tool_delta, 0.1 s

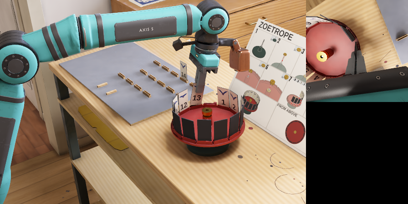R 78 751 1347, -20 98 -6, -30 0 95, 1. Camera 888, -4 51 86, 100 8 0

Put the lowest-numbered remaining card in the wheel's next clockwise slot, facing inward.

R498500505500500501499
